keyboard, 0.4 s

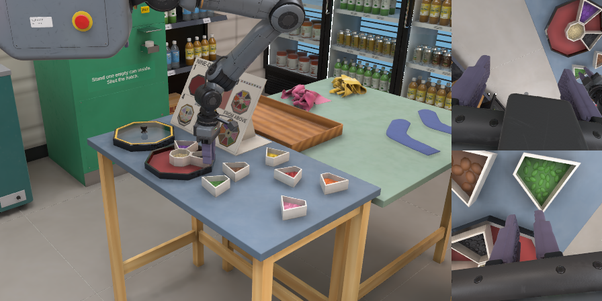R -55 729 1497, 0 100 1, -30 1 -96, 22. L -372 386 1636, 0 100 0, 100 0 10, 94. Base. Camera 1674, 0 42 91, 100 0 0

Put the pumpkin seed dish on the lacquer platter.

R> a1 f4 s41 e31
